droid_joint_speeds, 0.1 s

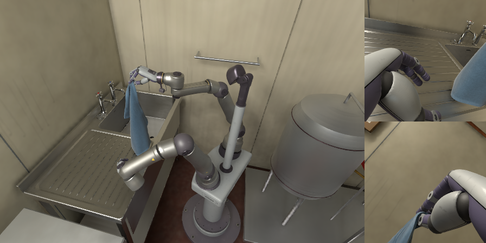R joints -60 36 67 -97 34 86, 500 255 1405, 73 37 -57, 52 25 82, 0, tips 16 43 138, 23 56 139, 5 55 138, -12 53 134. L joints 53 4 101 55 60 -46, 363 453 1020, 28 -71 -64, -93 -37 1, 59, tips 17 -13 137, 26 -89 138, 6 -89 138, -15 -90 134. Camera -304 881 1953, 46 -62 -64, -80 -60 1

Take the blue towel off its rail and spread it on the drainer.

[0.00, 0.06, 0.04, -0.25, -0.02, 0.24, 1.00, 0.000, 0.000, 0.000, 0.000, 0.000, 0.000, 0.000, 0.000, 0.000, 0.000, 0.000, 0.000, 0.00, -0.01, 0.01, 0.00, 0.00, 0.00, 0.44, 0.000, 0.000, 0.000, 0.000, 0.000, 0.000, 0.000, 0.000, 0.000, 0.000, 0.000, 0.000]
